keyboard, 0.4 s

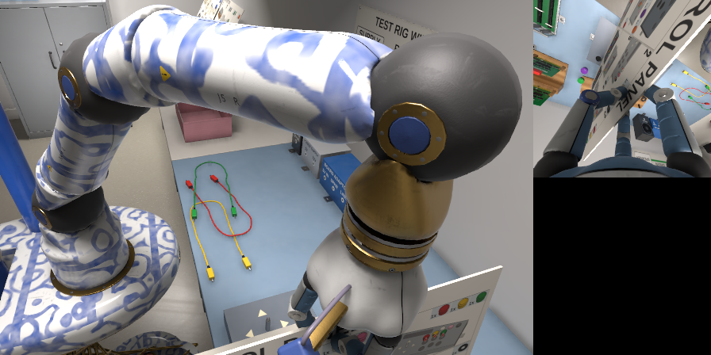R 83 327 176, -3 100 4, -32 -5 95, 10, tips 0 1 142, 15 13 149, -14 13 149. Base. Camera 669, 2 60 80, 100 -4 0

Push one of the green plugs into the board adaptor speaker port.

> a2 f18 w9 k2 l1
